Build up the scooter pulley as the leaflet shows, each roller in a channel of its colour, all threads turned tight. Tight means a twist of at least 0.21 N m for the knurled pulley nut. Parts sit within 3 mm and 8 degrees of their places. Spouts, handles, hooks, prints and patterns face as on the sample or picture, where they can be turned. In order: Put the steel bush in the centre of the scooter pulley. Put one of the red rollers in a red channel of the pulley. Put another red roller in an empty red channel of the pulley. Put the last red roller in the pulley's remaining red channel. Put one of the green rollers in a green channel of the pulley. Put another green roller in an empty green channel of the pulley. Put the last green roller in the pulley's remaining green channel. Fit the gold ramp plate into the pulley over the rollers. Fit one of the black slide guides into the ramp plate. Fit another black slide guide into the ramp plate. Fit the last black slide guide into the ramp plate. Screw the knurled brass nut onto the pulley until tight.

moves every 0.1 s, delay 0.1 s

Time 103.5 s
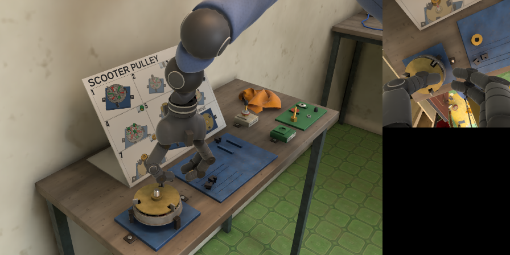C531 R499641421496600504595502532021t500477659i515522660m485521660e579513483

R521508515508516497500
R520509515508516497500
R520510515508516498500
R520511516509515498500e494499492
R518511515509514499500e495491485
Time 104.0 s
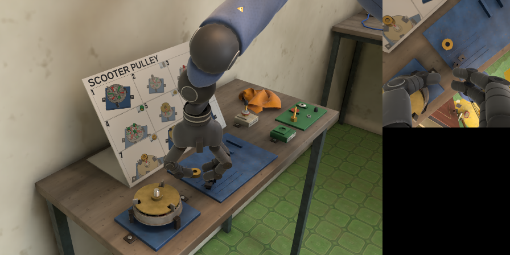C531 R510647430505598518600495502021t500477659i515522660m485521660e577512481

R516510511507512499500e496487482
R513509508505509499500e495493487
R508508506504506500500
R504505502502503500500
hold
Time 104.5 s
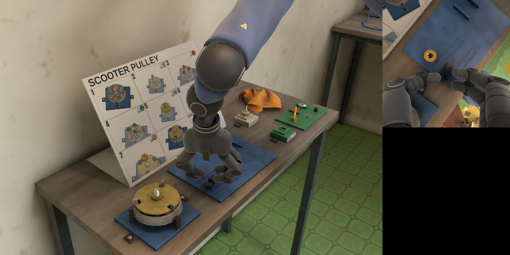C531 R516652435509596526599495486021t500477659i515522660m485521660e575509476

hold
hold
hold
R499503499
R499508500
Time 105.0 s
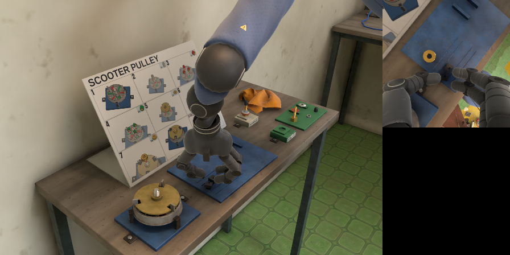C531 R516652435509596526599495486021t500477659i515522660m485521660e575510476

R499510500
R499509499t500504500i500496500m500495500
R500506498t500505500i500495500
Ri500495500m500495500
Rt500504500i500495500m500494500
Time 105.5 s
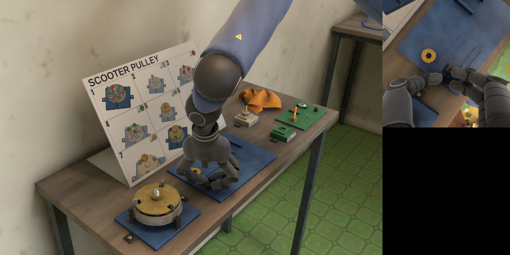C531 R516657435509596526599494486013t500482659i515517660m485516660e573513476

R500499499i500495500
R500500499501500500500t500498499i500495500m500500499
Ri500495500
Rt500499499i500495500
Ri500495500
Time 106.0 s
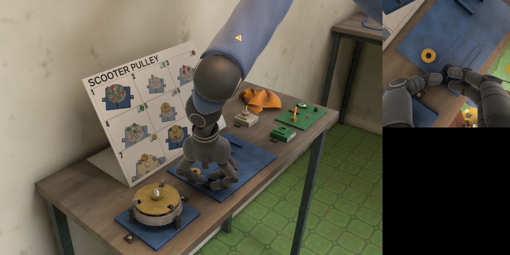C531 R516657435509596526599495486010t500480658i515510660m485515660e572513476

Rt500503499i500500499m500498499
R500498498t500504499i500500499m500497499
R500496498
R500492499
R501488499t500503499m500496499
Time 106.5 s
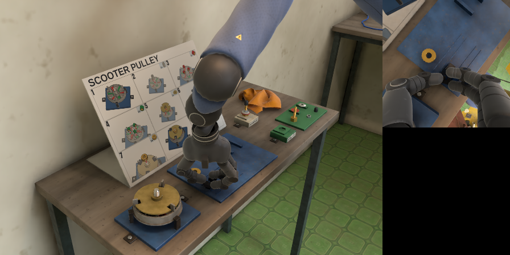C531 R516656435509596526599495486007t500482659i515509659m485516660e573512476

R501486499
R500490499
hold
hold
hold
R495494496500499500500
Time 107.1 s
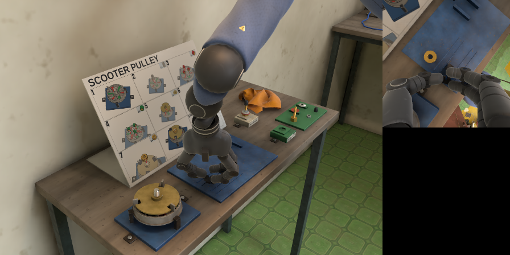C531 R516652435509596526599495486007t500482659i515509659m485515661e575510475

R489488492500497500500
R478483487501495500500e493492481
R469481483501493500500e488491473
R463480480501492500500
R461480479501491500500
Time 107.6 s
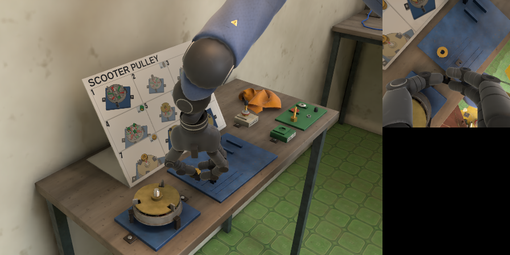C531 R505645430507596528600494495007t500482659i515509659m485515661e570506464

R463483480502491500500
R468487483502493501500
R476494487501495501500
R485499491500496501500
R494500496
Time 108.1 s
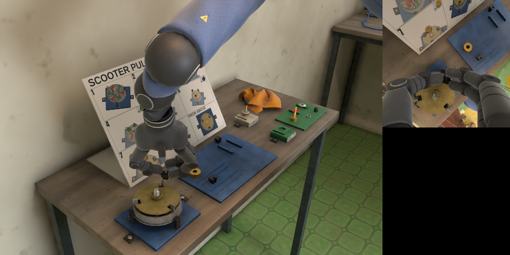C531 R487639422503595530600494508007t500482659i515509659m485515661e563505452

R499499498
hold
R500499499
R500500499
R501502499e498501498
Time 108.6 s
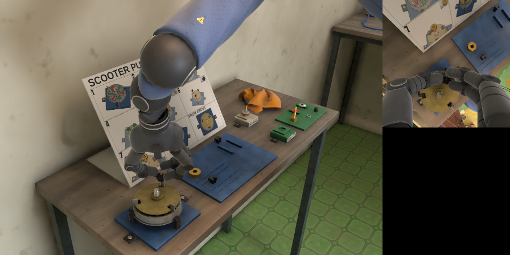C531 R486639421502595530599495509007t500482659i515509659m485515661e563505452

R501504499
R501504498
R500504499
R500504500
R501504500
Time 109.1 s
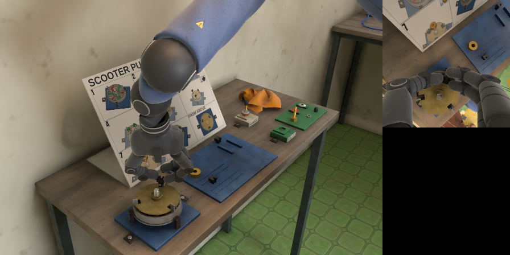C531 R486641421502595530599495509007t500482659i515509659m485515661e562506452

R501503500
R501502499
hold
hold
R500499499
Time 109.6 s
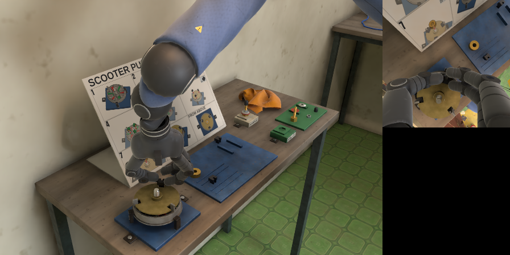C531 R486643421502595530599495509007t500482659i515509659m485515661e562507452

hold
R500500499t500503498i500499499m500495497
R500501499499500500500t500507496i500496498m500492496
R500502499497501500500t500510494i500494496m500489494
R501502499t500511494i500494497
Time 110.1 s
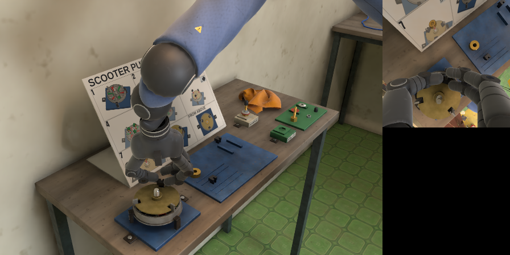C531 R486644421502596529599495509006t500483659i515507658m485516660e562508454

R502502499498500500500m500488494
R501503499m500487494
R500504499
R500505499499500500500
R501505499498500501500
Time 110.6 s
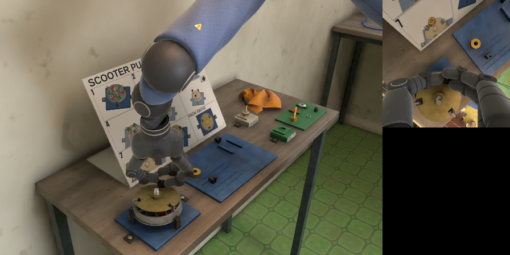C531 R486645421502597526600495509003t500484658i515502655m485516661e562509457

R501506499498500501500
R501507499498500500500
R501506499498500500500
R501506499
R501504499501500500500
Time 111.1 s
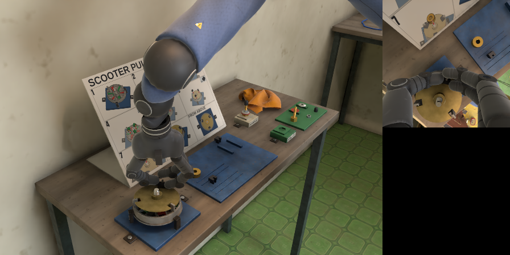C531 R486646422501598521600497508003t500483658i515502655m485516660e563511461

R501501498503500499500
R500498498506500499500
R500496497507500499500
R501496497505500500500
Rt500511494i500499500m500485493
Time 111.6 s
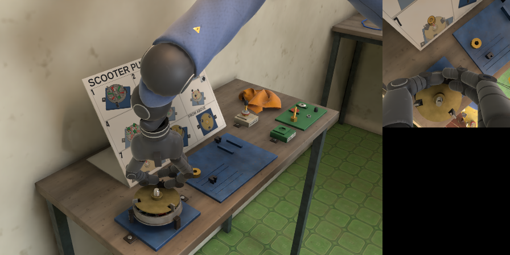C531 R486645421503596528600495508003t500484659i515502655m485517661e561509454

hold
hold
Rt500506497m500492497
Rt500500499i500501500m500499500
Rt500498500i500502500m500502500
Rt500497500i500504501m500503500
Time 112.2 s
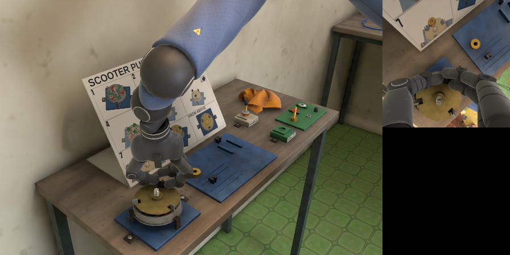C531 R486645421503596529600495508003t500483659i515501655m485516661e561508454

Rt500496500i500505500m500505500
Rt500495500i500512502m500507500
Rt500497500i500513503m500507500
Rt500499499i500511503m500505499
R500499499t500501499i500507502
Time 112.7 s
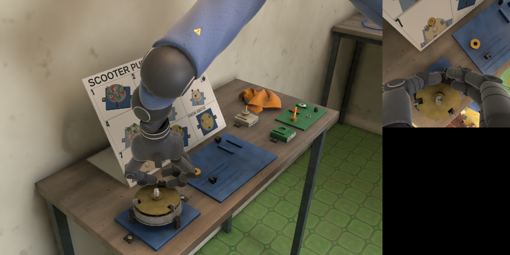C531 R486645421503596529600495508018t500478659i515514658m485523661e561508454

Ri500504502m500499500
Rm500496500
Rm500495500
hold
hold
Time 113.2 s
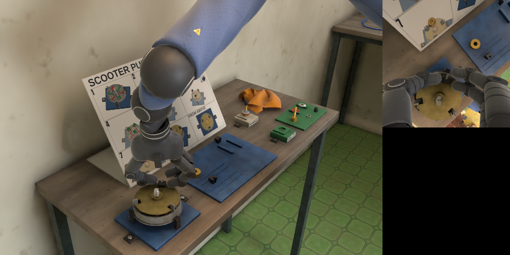C531 R486645421503596529600495508019t500479658i515519660m485521660e561508453

R500491499
R502484502500499499500t500499500i500502500m500501500
R511488516498495498500
R520497531496491498500e525495535
R525503540494490498500e531498544
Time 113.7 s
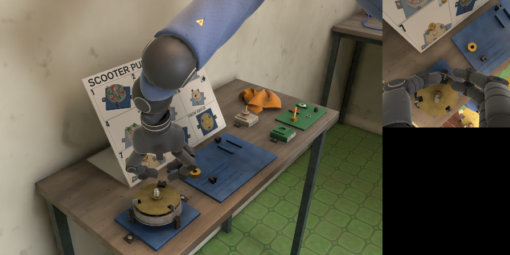C531 R489641426503596527599493513020t500478658i515521660m485521660e568505461

R527505543494489497500e533501547
R527506542494488497500e534503546
R526506542494488498500e535504544
R526506541495488498500
R526506542495489498500
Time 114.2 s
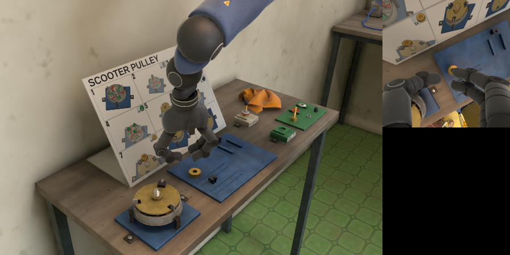C531 R504644449501599517593493536020t500478658i515521660m485521660e588506484

R526506541494489499500
R526507542494488499500e540508536
R526507542495488499500
R525507540495489499500
R523507537496490500500e537524537
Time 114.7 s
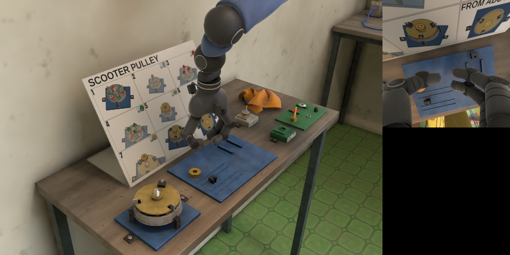C531 R518649472500600506583496556020t500478658i515521660m485521660e610510503

R521507533496491500500e534535541
R515506524497493499500e525534534
R509504514499495499500e514521519
R504502505500498500500
hold
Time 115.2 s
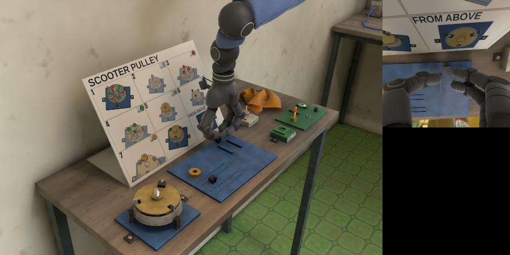C531 R527653486500600500574500567021t500478658i515521660m485521660e623522517

R501498498
hold
hold
hold
R499503499500500499500e496508503
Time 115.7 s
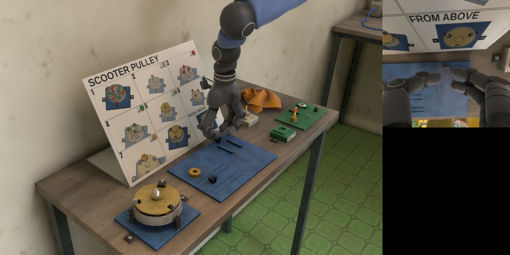C531 R527653486500600500575500567021t500478658i515521660m485521660e623522517

R498507500e495515507
R499509500e496518509
R499507500t500504500i500496500m500496500e498516508
R500505498t500505500i500495500m500495500e497512505
R500502498i500495500
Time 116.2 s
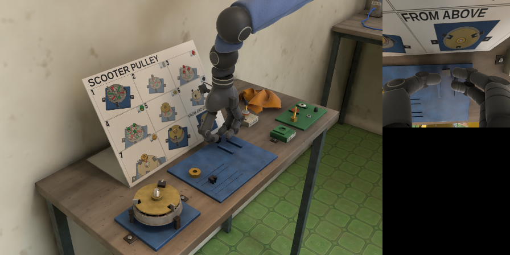C531 R526657487501600500575500567017t500480658i515519660m485519660e621529520

Rt500503500i500495500m500495500
Rt500503500i500495500m500495500
Rt500498500i500499500m500495500
Ri500500499m500495500
Rm500495500
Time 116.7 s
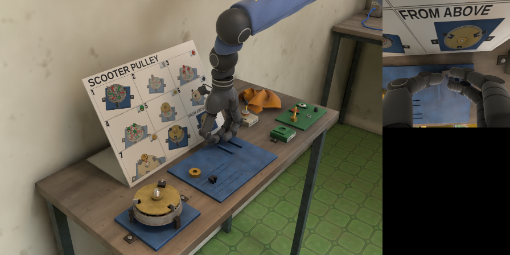C531 R526657487501600500575500567009t500482659i515515661m485512660e621529520

Rt500501500i500499500m500501500
Rt500503499i500497499m500500499
R501498499t500504500i500497500m500497500
R501496499t500501500i500499500m500499500
R500493499t500503499i500498499m500499500
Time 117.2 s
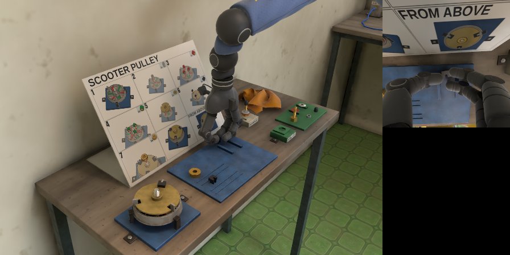C531 R526657487501600500575500567007t500482659i515515661m485509660e621529520

R500488498i500497498m500500499
R500485498t500504498i500496498m500499499
R500489498
R500495499
hold
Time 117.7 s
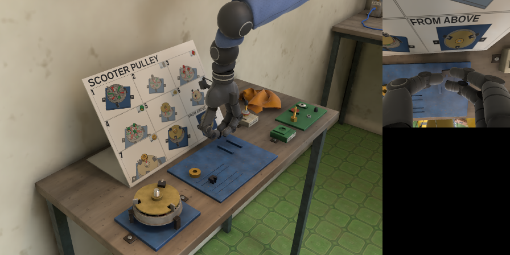C531 R526652487500600500575500567007t500483659i515516661m485508659e623527520

hold
R498497495500503500500
R495494490500506500500
R491492484500511500500
R488492480500515500500
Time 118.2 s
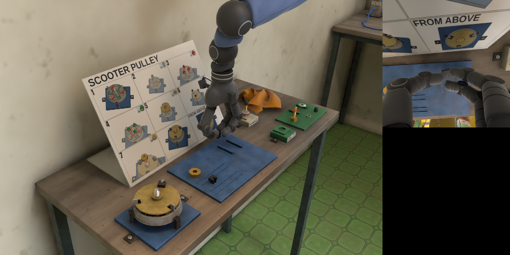C531 R525651484500600500579500562006t500483659i515516661m485508659e620527519

R486493477500516500500
R486493476500517500500e480499491
R486493476500517500500
R485493476500517500500
R486494476500518500500
